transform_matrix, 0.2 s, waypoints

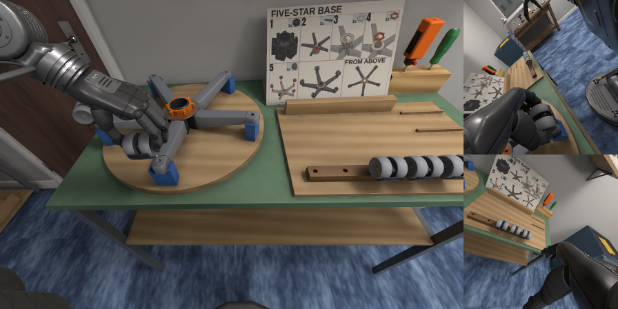R 327 -360 255, 1 0 -100, 100 0 1, 96, tips 15 -12 123, 21 106 124, 4 106 125, -13 107 122, -28 104 102. L 339 308 175, 0 0 -100, -34 94 0, 45, tips 16 -18 124, 21 -77 125, 4 -78 125, -12 -77 122, -27 -73 110. Base. Head 22 39. Camera 158 32 434, 60 29 -74, 37 -93 -6
right matrix: 0.001 1.000 0.006 0.327 1.000 -0.001 0.000 -0.360 0.000 0.006 -1.000 0.255; gripper: 0.096; thumb: 0.015 -0.012 0.123; index: 0.021 0.106 0.124; middle: 0.004 0.106 0.125; ring: -0.013 0.107 0.122; little: -0.028 0.104 0.102
left matrix: -0.940 -0.342 0.001 0.339 -0.342 0.940 0.004 0.308 -0.002 0.003 -1.000 0.175; gripper: 0.045; thumb: 0.016 -0.018 0.124; index: 0.021 -0.077 0.125; middle: 0.004 -0.078 0.125; ring: -0.012 -0.077 0.122; little: -0.027 -0.073 0.110
base: 0.000 0.000 0.000
head: 0.380 0.676

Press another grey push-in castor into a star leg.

left matrix: -0.940 -0.342 0.001 0.340 -0.342 0.940 0.004 0.307 -0.002 0.003 -1.000 0.175; gripper: 0.030; thumb: 0.016 -0.057 0.111; index: 0.020 -0.055 0.119; middle: 0.004 -0.064 0.122; ring: -0.012 -0.073 0.121
